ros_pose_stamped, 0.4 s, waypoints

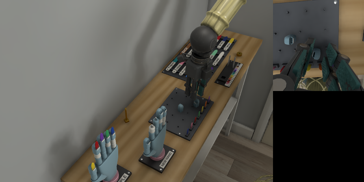R 541 97 62, 2 1 -100, -14 -99 -1, 26. Camera 106 793 791, 55 -50 -67, -70 -72 -3
pose: {position: {x: 0.5408, y: 0.0969, z: 0.0622}, orientation: {x: -0.997, y: 0.071, z: -0.008, w: 0.005}}
gripper: {position: 0.0262}

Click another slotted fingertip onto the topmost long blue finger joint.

pose: {position: {x: 0.5416, y: 0.0968, z: 0.0287}, orientation: {x: -0.998, y: 0.059, z: -0.008, w: 0.005}}
